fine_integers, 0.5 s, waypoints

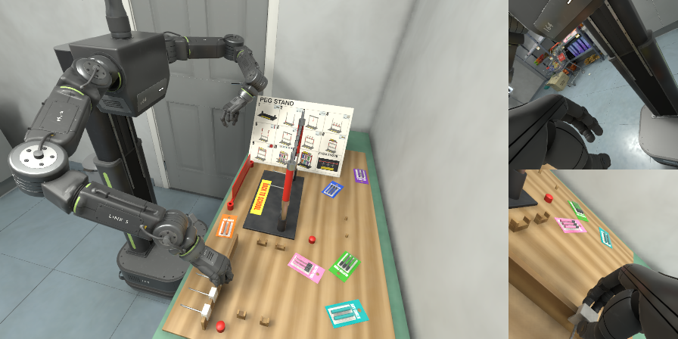R 534 -462 65, 4 0 -100, 100 -2 4, 15, tips 12 25 104, 20 53 106, 5 53 106, -8 34 55, -18 33 50. L 381 112 212, -6 -6 -100, 73 68 -9, 21, tips 12 -23 105, 20 -57 106, 5 -57 105, -8 -34 55, -18 -33 50. Base. Camera 688 -805 706, -16 78 -60, 97 24 4
53353,-46228,6527,22264,21813,392,1535,1247,2493,10445,1969,5258,10575,519,5318,10556,-838,3375,5530,-1810,3320,4977,38133,11223,21182,-12377,-28502,1289,2140,1215,-2262,10469,1965,-5654,10590,515,-5669,10531,-846,-3367,5547,-1811,-3265,4992,0,0,0

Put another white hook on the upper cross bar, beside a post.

53353,-46228,6541,22264,21813,394,0,1397,3650,10143,1879,4399,10363,533,4534,10338,-838,3375,5330,-1771,3322,4956,38135,11218,21181,-12378,-28502,1292,2119,1227,-2245,10472,1963,-5659,10589,531,-5613,10530,-849,-3374,5508,-1773,-3274,4945,0,5,-1
